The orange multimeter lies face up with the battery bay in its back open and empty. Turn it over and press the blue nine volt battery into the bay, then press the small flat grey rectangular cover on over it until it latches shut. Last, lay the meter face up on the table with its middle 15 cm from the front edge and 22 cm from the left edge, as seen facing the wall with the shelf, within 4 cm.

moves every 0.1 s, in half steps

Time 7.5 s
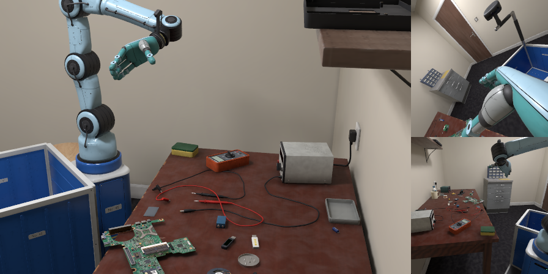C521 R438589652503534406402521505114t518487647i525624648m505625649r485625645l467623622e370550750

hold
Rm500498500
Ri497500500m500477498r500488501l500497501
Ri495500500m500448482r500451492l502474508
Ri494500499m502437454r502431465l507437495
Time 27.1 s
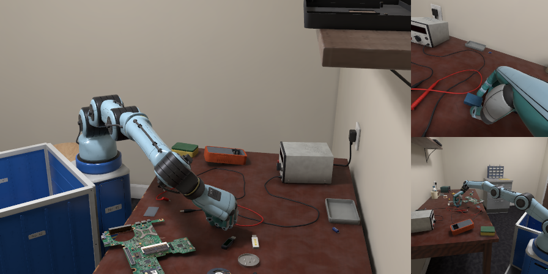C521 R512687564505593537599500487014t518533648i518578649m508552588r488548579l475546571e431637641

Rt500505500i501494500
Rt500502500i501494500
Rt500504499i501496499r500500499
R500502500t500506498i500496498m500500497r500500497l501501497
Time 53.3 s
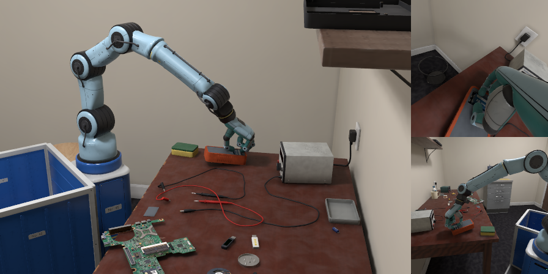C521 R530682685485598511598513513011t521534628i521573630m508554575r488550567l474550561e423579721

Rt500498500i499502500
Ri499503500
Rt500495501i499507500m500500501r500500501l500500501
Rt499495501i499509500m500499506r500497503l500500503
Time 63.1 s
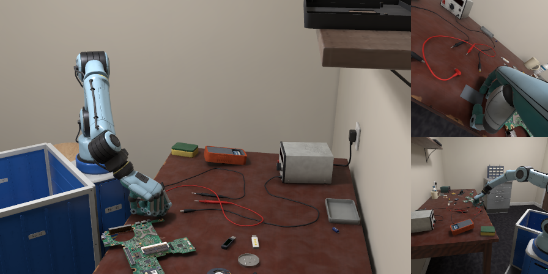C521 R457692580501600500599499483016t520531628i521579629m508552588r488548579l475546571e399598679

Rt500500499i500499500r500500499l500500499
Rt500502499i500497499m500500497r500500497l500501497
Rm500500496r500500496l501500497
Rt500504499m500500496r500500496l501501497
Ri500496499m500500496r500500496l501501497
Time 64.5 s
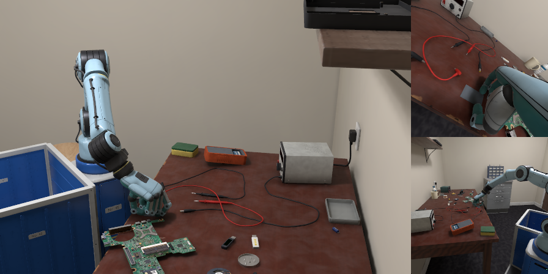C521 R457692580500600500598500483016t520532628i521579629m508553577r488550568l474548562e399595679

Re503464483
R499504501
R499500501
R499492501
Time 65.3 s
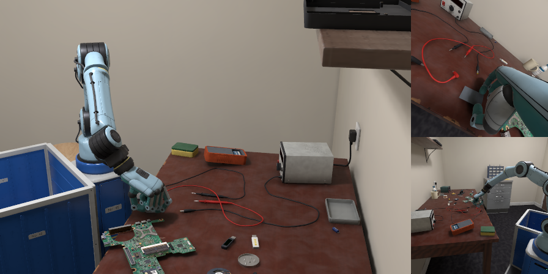C521 R458689580500600499599500483015t520532628i521578629m508553577r489550568l474549562e400589678

R571444455472500505500
R595452441462500506500
R611460431457500507500
R618466427453502509500
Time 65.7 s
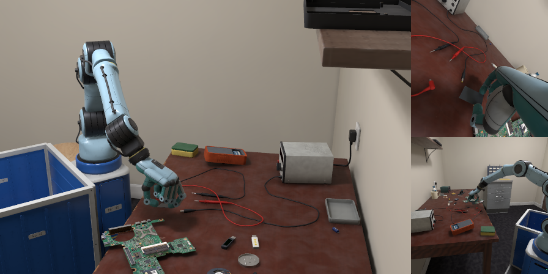C521 R471680570496598481599501483015t520532628i521578629m508553577r489550568l474549562e406589679

R621466424452502507500
R620470426449502507500
R615472430449502507500
R599480442446500507500
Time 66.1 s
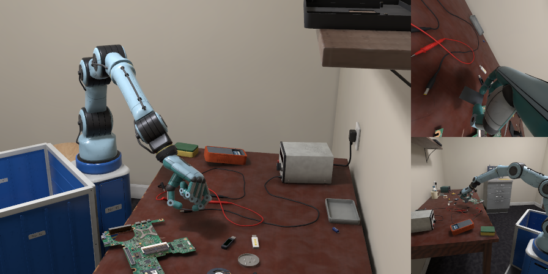C521 R487675558492591460598501482015t520532628i521578629m508553577r489550568l474549562e416592677

R580490457446500507500
R553504477446500507500
R530514494446500507500
R513522505447500508500e516480526
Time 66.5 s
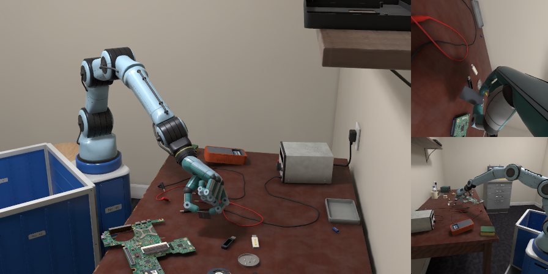C521 R499673550487574434598500481016t520532628i521578629m508553577r489550568l474549562e422594679

R507526510447498508500e519464515
R502526511447500508500e522468506
R502528511449500510500
R500528511456500509500
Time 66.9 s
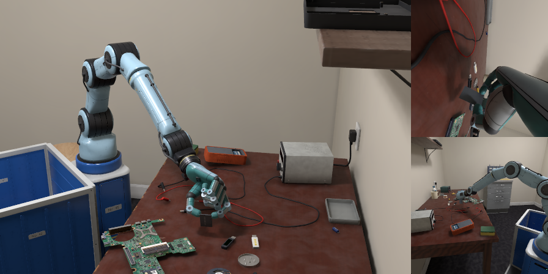C521 R500676551485552416598499482016t520532628i521578629m508553577r489550568l474549562e425590681

R498526510466500507500
R500524514479500504500
R502518517489500502500
R502512523
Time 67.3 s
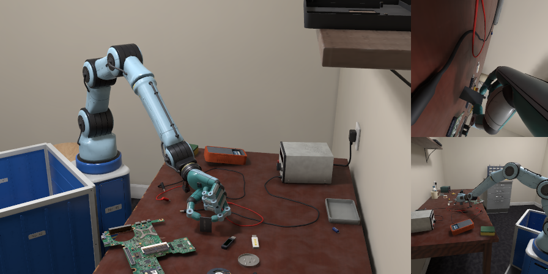C521 R500679552483538409598500482016t520532628i521578629m508553577r489550568l474549562e427592681

R503508527
R505510534503500500500
R506512536506500500500
R506512536507500499500
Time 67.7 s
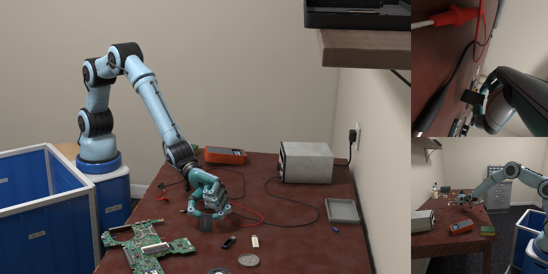C521 R501680557483538409598499482016t519532628i520579629m508553577r489550568l474549562e427590684

R506514533508500500500
R505518528511500500500
R504520524513500499500
R504520519513500499500
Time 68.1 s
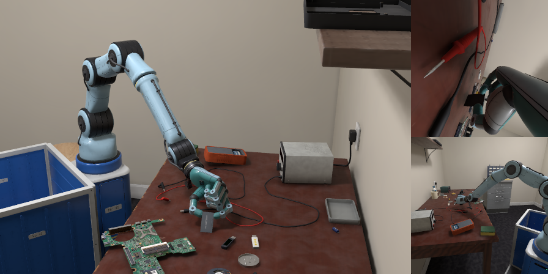C521 R502683562483543411598500482016t520532628i520579629m508553577r489550568l474549562e427589685

R502512514509500497500
R501508507507500499500
hold
hold
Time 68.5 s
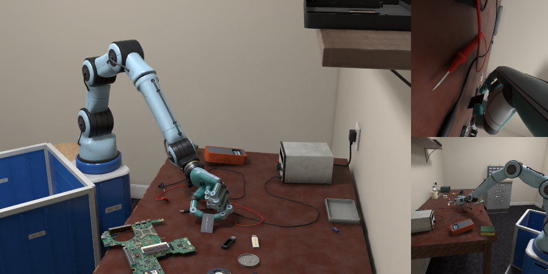C521 R502684564484547413598500482016t520532628i520579629m508553577r489550568l474549562e427589686

hold
R500500500
hold
Rt500502499i500497499
Rt500501500i500499500
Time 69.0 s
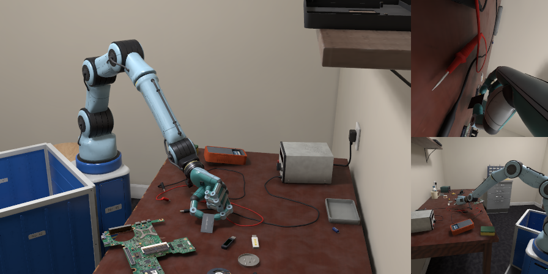C521 R502685564484547413598500482016t520532628i520579630m508553577r489550568l474549562e427589686

Rt500499500i500501500
hold
Rt500498500i500502500
Rt500496500i500504500m500499505r500499502l500499502
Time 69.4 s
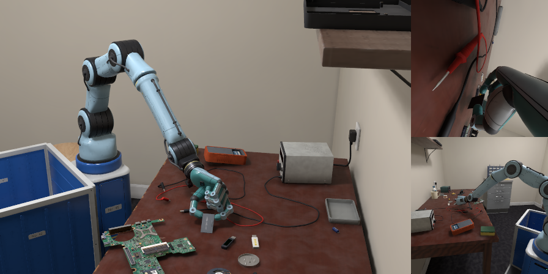C521 R502685564484547413598500482018t520530628i520581630m508553577r489550568l474548562e427589686

Rt499493501i499507500m500500507
Rt499495500m500499508r500498507l501498506
Rm500500506
Rr499500504l500500504
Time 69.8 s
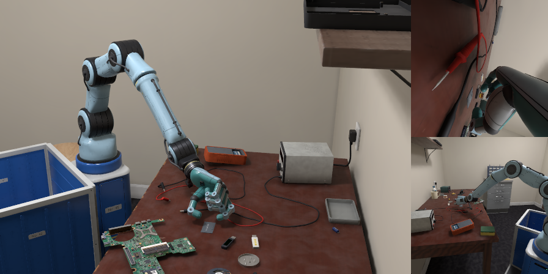C521 R502685564484547413598500482027t519525628i519587630m508552587r489548575l475546568e427589686

R500498500r500500502l500500502
R499496496r500500503l500500502
R499492493504500499500m499500501
R498488486511500498500
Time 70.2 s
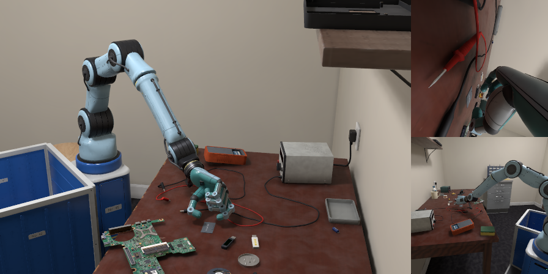C521 R502684563484548414598500482027t519525628i519587630m507552588r488548578l474546570e427589686

R496486484523500495500
R498488483533500494500
R496492484540500493500e480514491
R498492486543502493500e476544498
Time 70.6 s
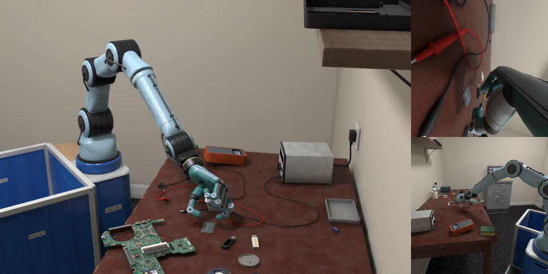C521 R502683561486560421598500482027t519525628i519587630m507552588r488548578l474546570e425588684

R495494489544502491500e476556495
R496494490545500493500
R500496492547498491500
R500496489548498490500
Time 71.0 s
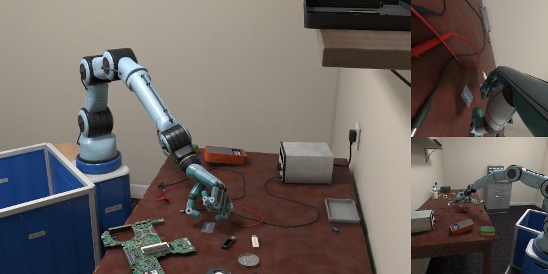C521 R501683560488580441598501481027t519525628i519587630m507552588r488548578l474546570e422596682

R499498487550500489500
R498498486551500490500
R496496484551500490500
R496498484551500490500
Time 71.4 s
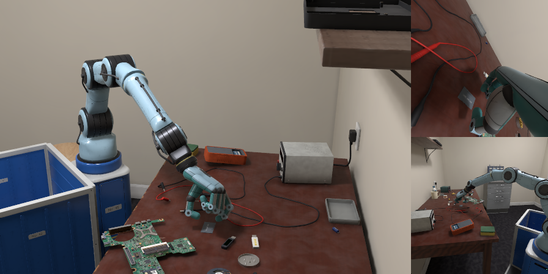C521 R501684559493593465598500482027t519525628i519587630m507552588r488548578l474546570e423599673

R496500484550500492500
R498502486547500491500
R496502487544500491500
R498502489537500493500
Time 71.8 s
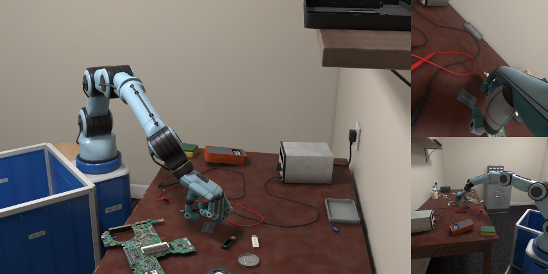C521 R501684558498599490598500482027t519525628i519587630m507552588r488548578l474546570e423606662

R497502491528500495500
hold
R497500497509500497500
hold
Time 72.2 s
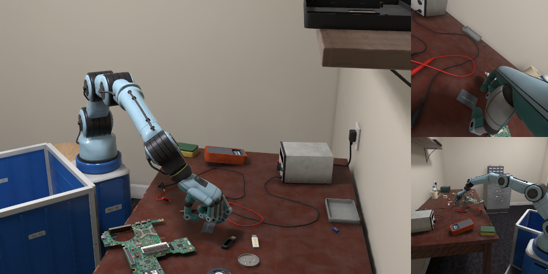C521 R501684558500600500598500482027t519525628i519587630m507552588r488548578l474546570e424611656

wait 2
R500500500
R500502500
R501506499
R503514500
